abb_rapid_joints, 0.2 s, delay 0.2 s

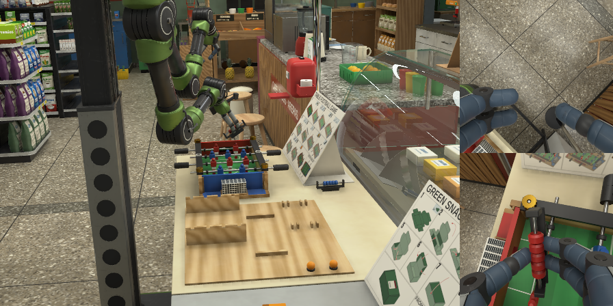R joints -64 12 96 14 -59 124, 356 299 952, 45 20 -87, 31 -95 -5, 9, tips 0 -12 144, 12 14 146, -12 14 146. L joints 65 27 121 2 -103 150, 266 706 1168, -22 26 -94, 76 65 0, 36, tips 0 27 129, 12 -26 130, -12 -26 131. Torso joints 688. Base. Camera 190 -1918 1559, 6 95 -31, 100 -8 -4
T_ROB_R: MoveAbsJ [-64.1,12.0,96.5,13.9,-59.5,124.0], vmax, fine, tool0;
T_ROB_R: g_MoveTo 9.1;
T_ROB_R: Set_thumb [0.0,-12.4,143.9];
T_ROB_R: Set_index [11.5,14.0,146.1];
T_ROB_R: Set_middle [-11.5,13.6,146.4];
T_ROB_L: MoveAbsJ [64.7,26.7,120.8,1.6,-103.2,149.6], vmax, fine, tool0;
T_ROB_L: g_MoveTo 36.1;
T_ROB_L: Set_thumb [0.0,27.4,129.2];
T_ROB_L: Set_index [11.5,-25.8,130.4];
T_ROB_L: Set_middle [-11.5,-25.8,130.7];
Set_torso [687.5];
Set_base [0.0,0.0,0.0];

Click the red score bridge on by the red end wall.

T_ROB_R: MoveAbsJ [-62.9,20.4,82.3,24.9,-55.2,143.0], vmax, fine, tool0;
T_ROB_R: g_MoveTo 0.0;
T_ROB_R: Set_thumb [0.0,10.1,132.2];
T_ROB_R: Set_index [11.5,-6.4,136.7];
T_ROB_R: Set_middle [-11.5,-8.3,136.4];
T_ROB_L: MoveAbsJ [64.7,26.7,120.9,1.6,-103.3,149.7], vmax, fine, tool0;
T_ROB_L: g_MoveTo 35.8;
T_ROB_L: Set_thumb [0.0,27.5,129.1];
T_ROB_L: Set_index [11.5,-25.9,130.3];
T_ROB_L: Set_middle [-11.5,-25.8,130.0];
Set_base [-0.2,0.0,0.0];
